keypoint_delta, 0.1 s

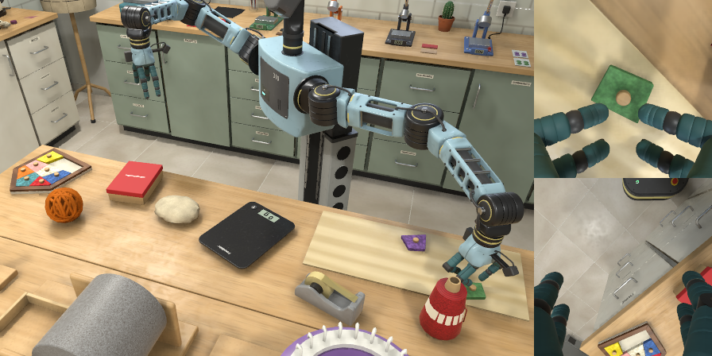R -392 634 1405, 0 100 0, 44 0 -90, 112, tips 19 -66 131, 19 66 131, -19 66 131, -19 -66 131. L 473 819 741, -2 100 5, -92 0 -39, 23, tips 18 20 109, 19 -19 109, -19 -19 109, -19 20 109. Base. Camera 851, 0 58 81, 100 0 0

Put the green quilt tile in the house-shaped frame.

R500500500500500500500500500i500500500 L500518500495500498504500501t500500500i500500500m500500500r500499500 B500500500
